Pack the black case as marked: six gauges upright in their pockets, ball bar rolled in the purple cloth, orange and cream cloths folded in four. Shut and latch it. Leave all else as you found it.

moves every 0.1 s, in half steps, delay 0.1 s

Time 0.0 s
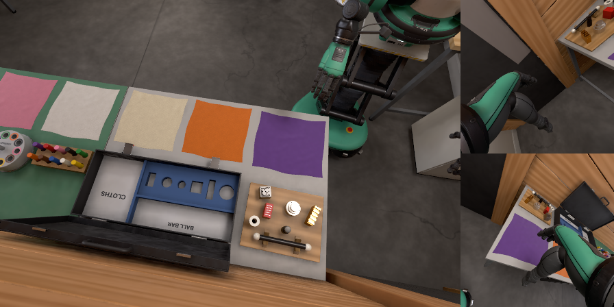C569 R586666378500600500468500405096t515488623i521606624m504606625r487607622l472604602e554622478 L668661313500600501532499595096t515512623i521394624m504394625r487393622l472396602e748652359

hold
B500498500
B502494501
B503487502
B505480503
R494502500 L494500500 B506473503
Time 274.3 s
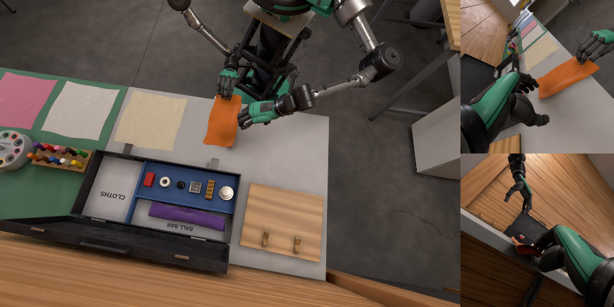C569 R500718398485545412492411456009t515534624i521558625m504559625r488557622l472560609e449670487 L524687353491600501599509490070t514495624i521411626m504411625r488410622l473411609e625652387

Rt500504500i500495500m500495500r500494500l500495500
Rt500505500i500494500m500495500r500494500l500495500
Rt500505500i500494500m500495500r500494500l500495500
Rt500505500i500493499m500495500l500495500
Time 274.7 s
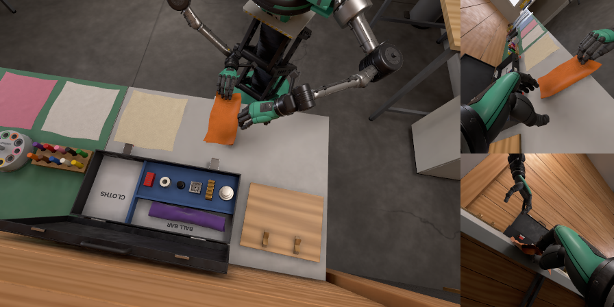C569 R500717398485545412492411456001t515538625i521553626m504554626r487550622l472553609e449670487 L524687353491600501599509490070t514495624i521411626m504411625r488410622l473411609e625652387

Rt500507499i500493498m500494499l500496500
Rm500497498
Rt502518494i498489496m500495497
Rt503528488i497483493m501492495
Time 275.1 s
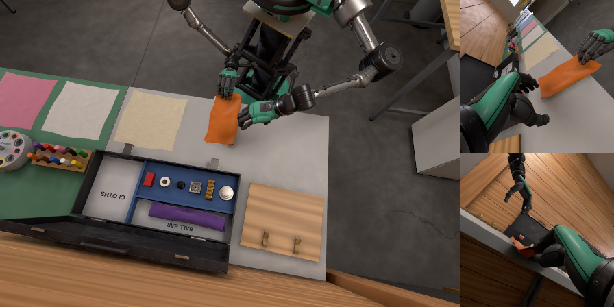C569 R500717398485545412492411456000t515538626i522552626m504552626r488547622l472549609e449670487 L524687353491600501599509490070t514495624i521411626m504411625r488410622l473411609e625652387

Rt504533485i497481492m501490495
hold
Ri494485493
hold
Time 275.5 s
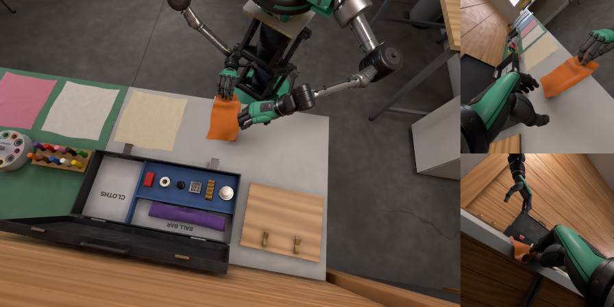C569 R500717398485545412492411456000t513541624i523550626m504552626r488547622l472549609e449670487 L524687353491600501599509490070t514495624i521411626m504411625r488410622l473411609e625652387

Ri496483492
hold
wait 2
R500484498506498500500 L506496500
R500470496512498500500 L510494502
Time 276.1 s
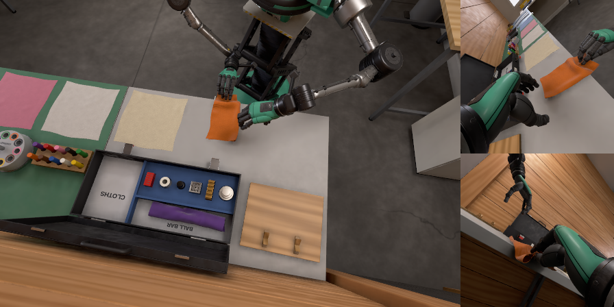C569 R500717398485546413492411455000t512542624i521551626m504552626r488547622l472549609e449670487 L524687353491600501599509490070t514495624i521411626m504411625r488410622l473411609e625651387

R498458494514500498500 L514490502500500502500
R498456494516502498500 L514490502
R496454492516500498500e478460502 L514490500
R498452490518500498500e480458498 L512490500
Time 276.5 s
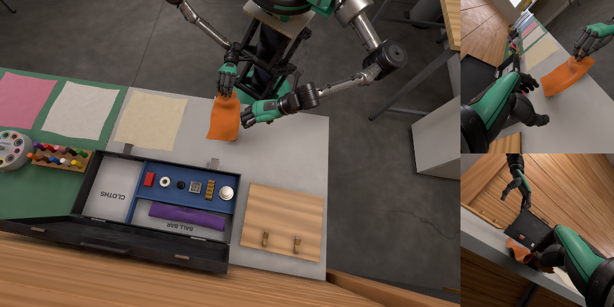C569 R500708397486556418491417445000t512542624i521551626m504552626r488547622l472549609e444663488 L527685354490599501599510490070t514495624i521411626m504411625r488410622l473411609e628650388

R496450488518500496500e482458498 L512490500
R496450486518500496500e484458500 L512490502
R494448482518500496500e486456496 L514490502
R495446476518500498500e488454494 L514490502
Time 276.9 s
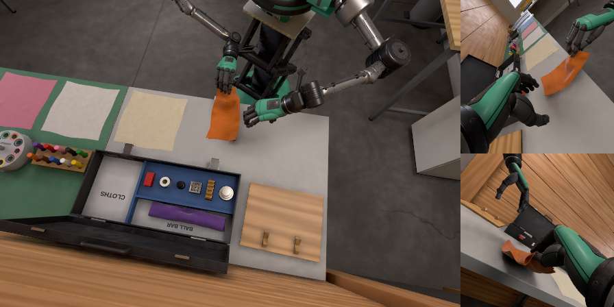C569 R499699394487566426489425435000t512542624i521551626m504553626r488547622l472549609e441654488 L529683354490599501599510490070t514495624i521411626m504411625r488410622l473411609e630648389

R495446470520500498500e490452490 L514492502
R493444468520500496500e494448486 L512490500
R493444466520500496500e496446484 L514490500
R493444464520500496500e500446484 L512490502
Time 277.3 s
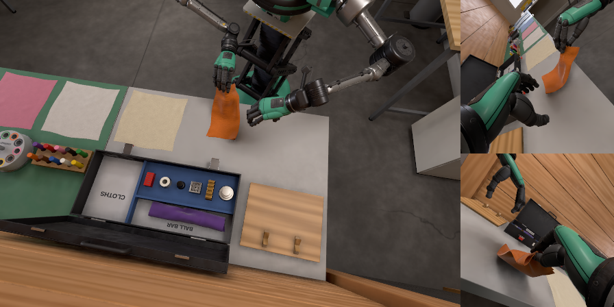C569 R498689389489576435488434425000t512542624i521551626m504553626r488547622l472549609e439644486 L532682354490599501599510490070t514495624i521411626m504411625r488410622l473411609e632646390

R491442464520500496500e502444484 L512490502
R491442466520502496500e504442484 L512492502
R489440468520502496500e506442484 L510496500
R487436466520502496500e510440484
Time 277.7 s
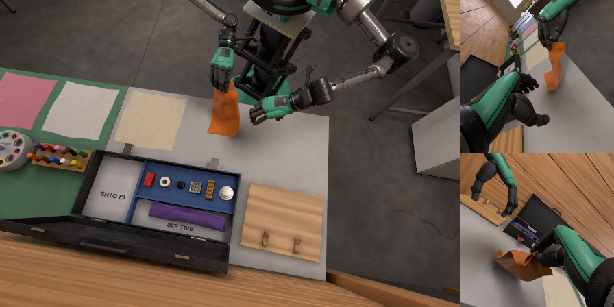C569 R497677382491584446486446417000t512542624i521551626m504553626r488547622l472549609e440633482 L534680354490599501599510490070t514495624i521411626m504411625r488410622l473411609e634644391

R483440466520504496500e512444484
R481438468520506496500e514444486
R479440472518506496500e514448490
R479440478518508496500
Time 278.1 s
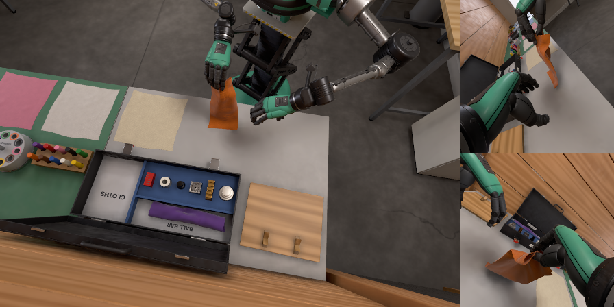C569 R493665376492591459482458411000t512543624i521551626m504553626r488547622l472549609e442622480 L534680354490599501599510490070t514495624i521411626m504411625r488410622l473411609e634644391

R478446484516508498500
R478450492512508498500
R474454497510510498500
R472456503510510496500
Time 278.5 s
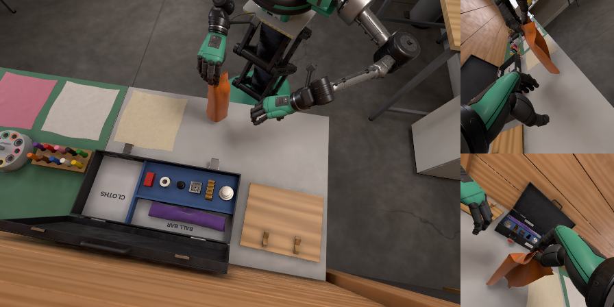C569 R488655374491594468476467409000t512543624i521552626m504553626r488547622l472549609e444615479 L534680354490599501599510490070t514495624i521411626m504411625r488410622l473411609e634644391

R470460507508512498500
R468462509506512498500
R466466509506514498500
R464468511506514498500e500480512
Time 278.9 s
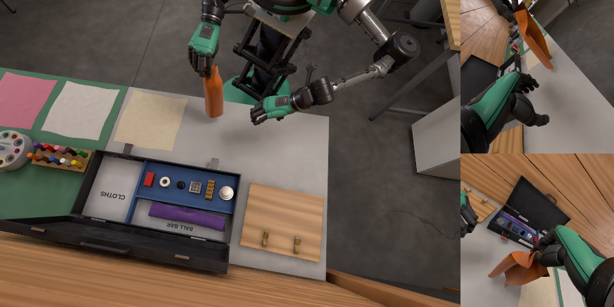C569 R482648376491596473468472410000t512543624i521552626m504553626r488547622l472549609e444612481 L534680354490599501599510490070t514495624i521411626m504411625r488410622l473411609e634644391

R464472513506514498500e498480516
R466474517504514500500
R468478517502514500500
R470478515502512500500
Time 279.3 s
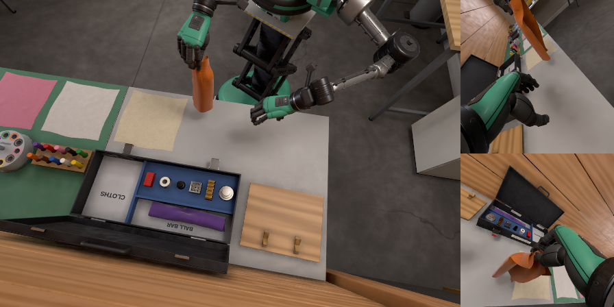C569 R475643379489597477459475412000t512543624i521552626m504553626r488547622l472549609e444609484 L534680354490599501599510490070t514495624i521411626m504411625r488410622l473411609e634645391

R482486512
hold
hold
hold
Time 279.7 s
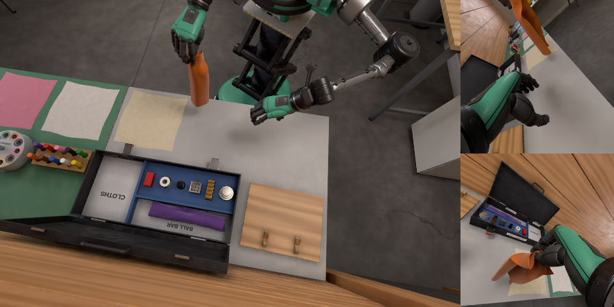C569 R473641381489597478457475413000t512543624i521552626m504553626r488547622l472549609e443608485 L534680354490599501599510490070t514495624i521411626m504411625r488410622l473411609e634645391

hold
hold
hold
hold
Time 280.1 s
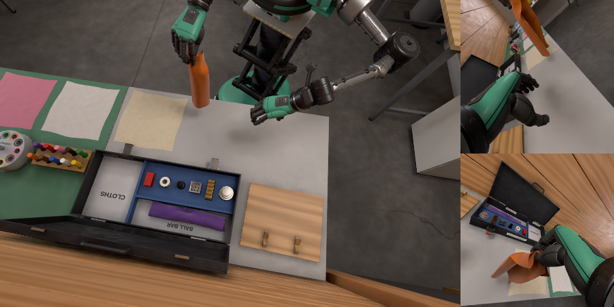C569 R473641381488597478457475413000t512543624i521552626m504553626r488547622l472549609e443608485 L534680354490599501599510490070t514495624i521411626m504411625r488410622l473411609e634645391

hold
hold
hold
hold
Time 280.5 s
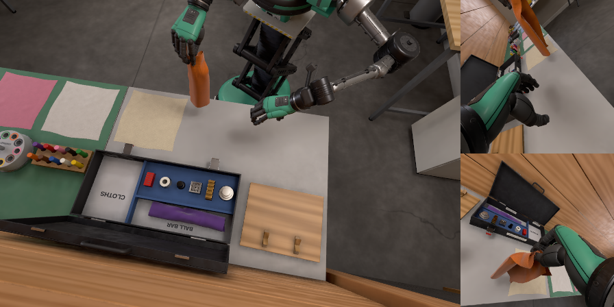C569 R473641381488597478457475413000t512543624i521552626m504553626r488547622l472549609e443608485 L534680354490599501599510490070t514495624i521411626m504411625r488410622l473411609e634645391

hold
hold
hold
hold
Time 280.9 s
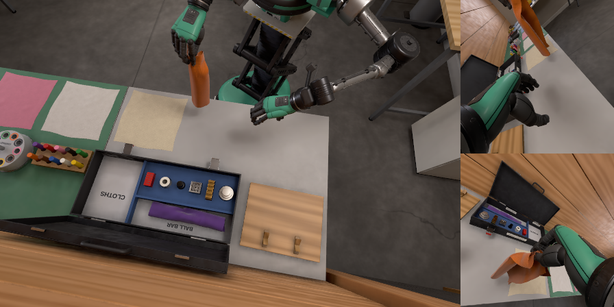C569 R473641381488597478457475413000t512543624i521552626m504553626r488547622l472549609e443608485 L534680354490599501599510490070t514495624i521411626m504411625r488410622l473411609e634645391

hold
hold
hold
hold
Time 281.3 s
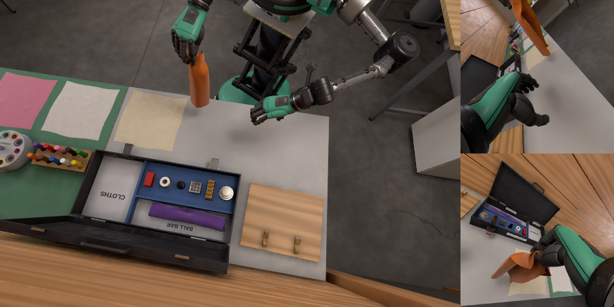C569 R473641381488597478457475413000t512543624i521552626m504553626r488547622l472549609e443608485 L534680354490599501599510490070t514495624i521411626m504411625r488410622l473411609e634645391

hold
hold
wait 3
B502498502
B506495507
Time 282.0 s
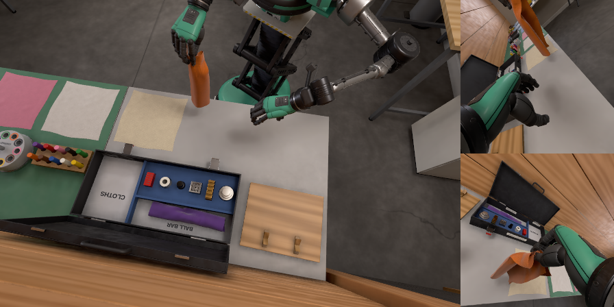C569 R473641381488597478457475413000t512543624i521552626m504553626r488547622l472549609e443608485 L534680354490599501599510490070t514495624i521411626m504411625r488410622l473411609e634645391

R498500500 B512490515
L496500500 B517485522
B523479529
B528475535
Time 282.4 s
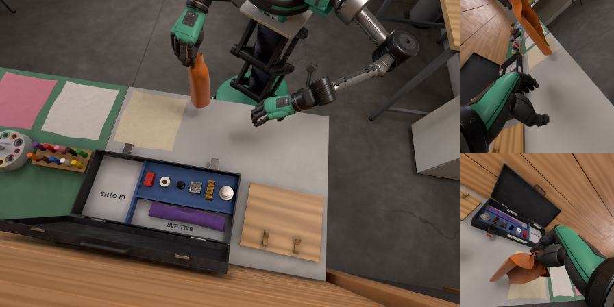C569 R472641376489597478461475411000t512543624i521552626m504553626r488547622l472549609e436608477 L534680352490599500599510494070t514495624i521411626m504411625r488410622l473411609e631644394

B533472540
B537469545
B540466549
B543464552
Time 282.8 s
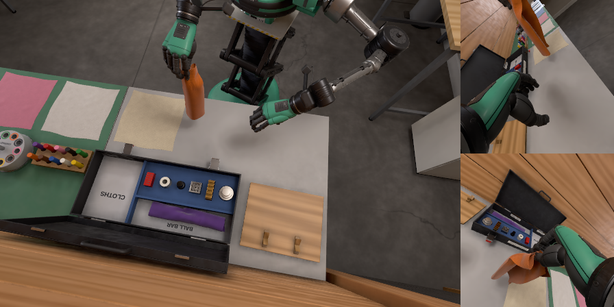C569 R468641363492597476471475408000t512543624i521552626m504553626r488547622l472549609e420608459 L533680347490599499599510506070t514495624i521411626m504411625r488410622l473411609e624644400

B544463554
B545463555
B545463555
B544464554
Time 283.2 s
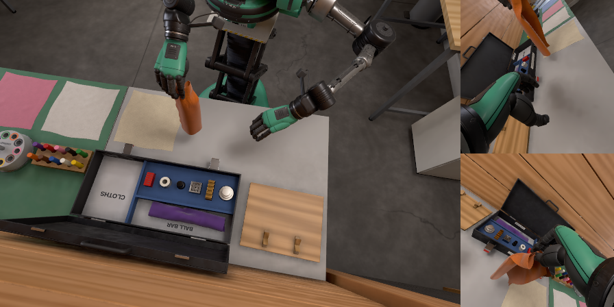C569 R466641346496597476485475404000t512543624i521552626m504553626r488547622l472549609e404608433 L532680340490599498597510521070t514495624i521411626m504411625r488410622l473411609e615644406

B542465552
B540467549
B537469544
B532472540
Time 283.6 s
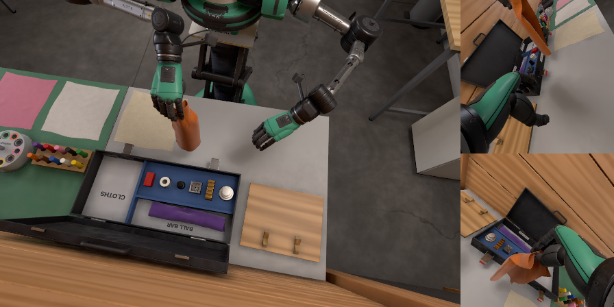C569 R467641330499597475499475403000t511543624i521552626m504553627r488547622l472549609e394608408 L533680333491599496593510534070t514495624i521411626m504411625r488410622l473411609e606644410

B527476534
B522480528
B517485521
B511490515
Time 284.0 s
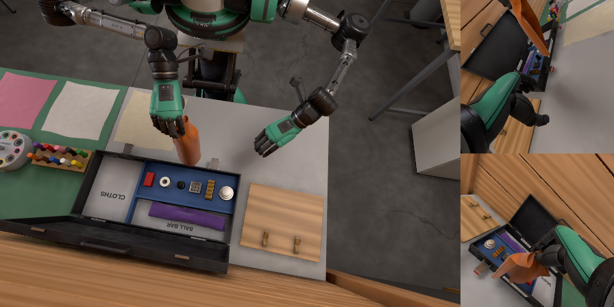C569 R468641319502597476508475403000t511543624i521552626m504553627r488547622l472549609e389608393 L534680329491599496590510543070t514495624i521411626m504411625r488410622l473411609e600644412

B506495507
hold
hold
hold
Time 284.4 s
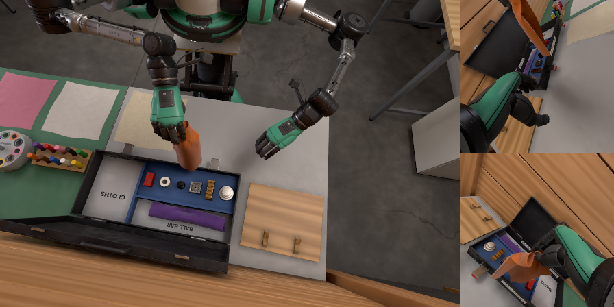C569 R469641317502597475510475404000t511543624i521551626m504553627r488547622l472549609e388608390 L535680328491599495589510544070t514495624i521411626m504411625r488410622l473411609e599644412

hold
hold
hold
hold
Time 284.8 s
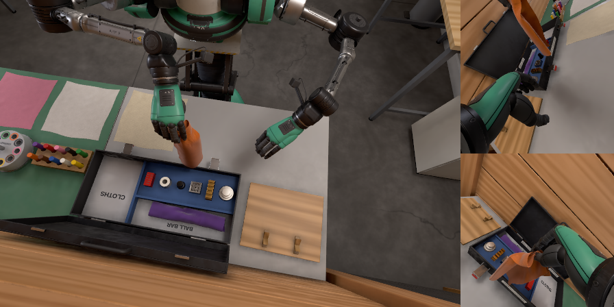C569 R469641318502597475510475404000t511543624i521551626m504553627r488547622l472549609e388608390 L535680328491599495589510544070t514495624i521411626m504411625r488410622l473411609e599645412

hold
hold
hold
hold
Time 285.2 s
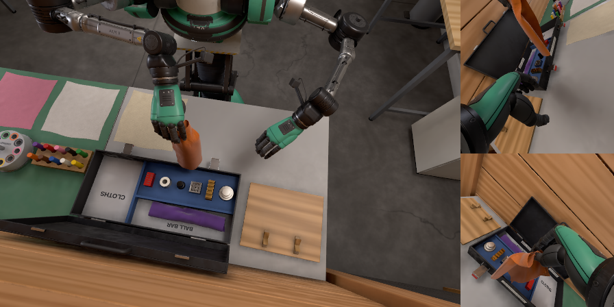C569 R469641318502597475510475404000t511543624i521551626m504553627r488547622l472549609e388608390 L535680328491599495589510544070t514495624i521411626m504411625r488410622l473411609e599644412

hold
hold
hold
hold
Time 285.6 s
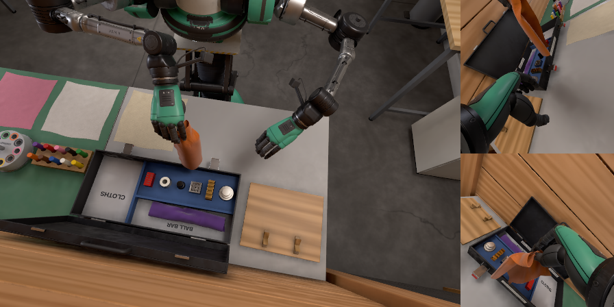C569 R469641318502597475510475404000t511543624i521551626m504553627r488547622l472549609e388608390 L535680328491599495589510544070t514495624i521411626m504411625r488410622l473411609e599644412

hold
hold
hold
hold
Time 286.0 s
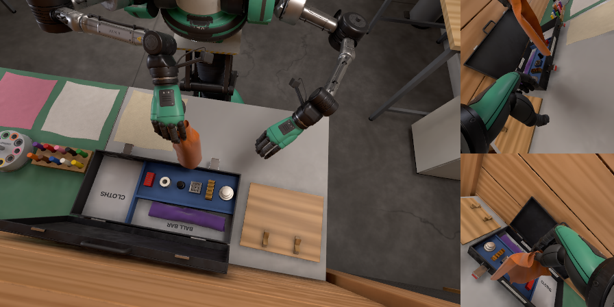C569 R469641318502597475510475404000t511543624i521551626m504553627r488547622l472549609e388608390 L535680328491599495589510544070t514495624i521411626m504411625r488410622l473411609e599644412

hold
hold
R498498500 L496498500
R482498500500502500500 L482496498500502500500
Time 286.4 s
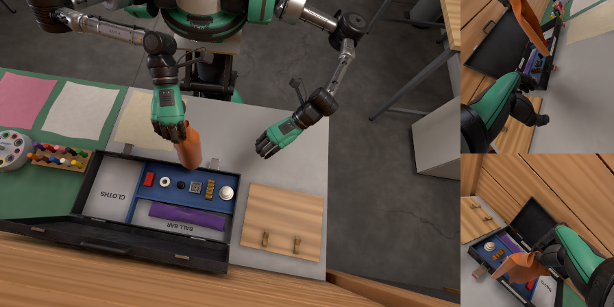C569 R469641318502597475510475404000t511543624i521551626m504553627r488547622l472549609e388608390 L534680328491599495589510544070t514495624i521411626m504411625r488410622l473411609e599645412

R464496497500504498500 L464494495500504500500
R448496495500506498500 L452492495500504500500
R444496495 L448492495500504502500
R440498493500506500500 L450492495500504502500
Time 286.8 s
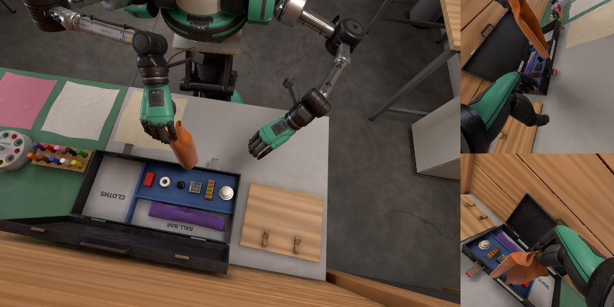C569 R460640317502597475507475403000t511543624i521552626m504553627r488547622l472549609e382610393 L526679327490599496590510542070t514495624i521411626m504411625r488410622l473411609e596648407

R440496491500506500500 L452492493498504502500
R436496489500506502500e467500525 L452492493498504500500
R432496486500506502500 L452492495500504500500
R428498482500508500500 L452492495500504502500
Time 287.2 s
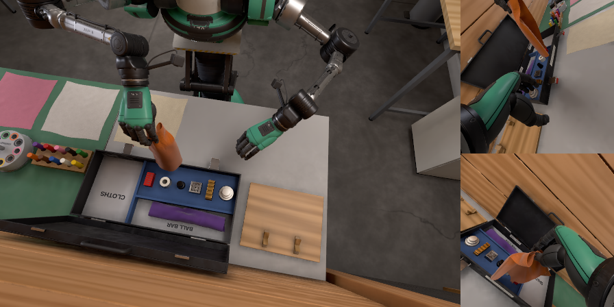C569 R447640315500597475503475403000t511543624i521552626m504553627r488547622l472549609e375611398 L517677326490599496591511539070t514495624i521411626m504411625r488410622l473411609e592651401

R426498480500508500500 L452492495500504502500
R426498478500508500500 L452492493498506502500
R427498476500506500500 L452492493
R425498474500508500500 L452492495500504500500
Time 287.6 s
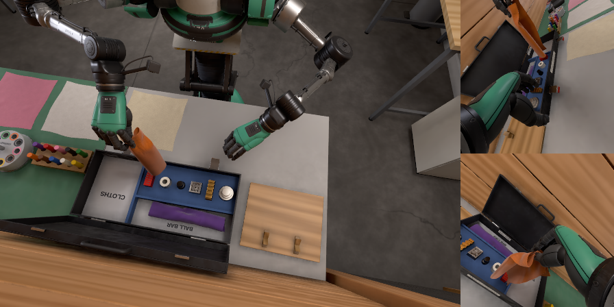C569 R432640310500597475498475403000t511543624i521552626m504553627r488547622l472549609e370614402 L507676325489599496592512536070t514495624i521411626m504411625r488410622l473411609e587654395

R425498474500508500500e480504522 L452492495500504500500
R423500470500508500500 L452492495500504502500
R421500466500508502500 L452492495500504502500
R421502462500508502500 L452492493498504502500
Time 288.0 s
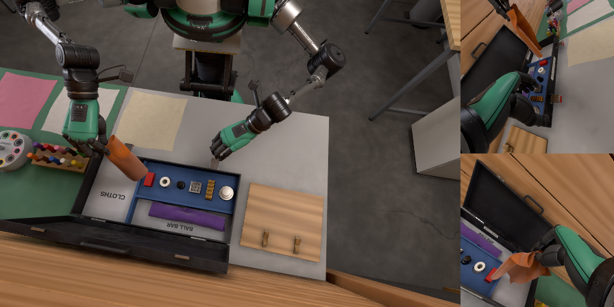C569 R417640304498597475492475403000t512543624i521552626m504553627r488547622l472549609e366615406 L497675324488599496593513534070t514495624i521411626m504411625r488410622l473411609e581656389

R423502460500508500500 L452492493498506500500
R429504460500508500500 L452492493e473496473
R435504459500508500500 L452492495500504502500
R449506459498506502500 L452492495500504502500
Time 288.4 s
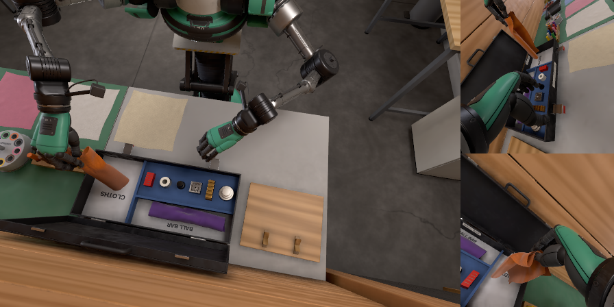C569 R402641296497597476487476404000t512543624i521552626m504553626r488547622l472549609e366617405 L487673322488599496594513531070t514495624i521411626m504411625r488410622l473411609e574655384

R461510457498506500500e512500484 L454494495500504502500
R471524457 L454492495498504502500
R477536459500504500500 L452492493498504502500
R487546472500504502500 L452492495500506500500
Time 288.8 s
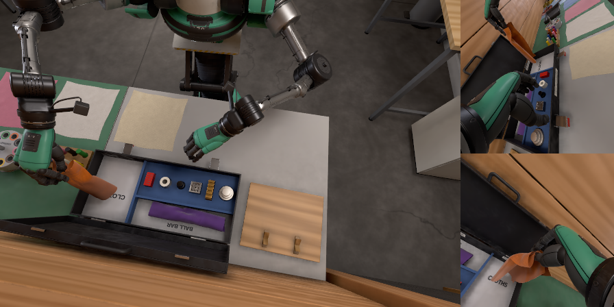C569 R395645288496597476484476404000t512543624i521552626m504553626r488547622l472549609e369618401 L478672321486599496595514528070t514495624i521411626m504411625r488410622l473411609e568656379

R492548484 L452492495500504500500
R498548494 L452490495498504502500
R500544498 L454492495498504502500
R500528500 L470494497
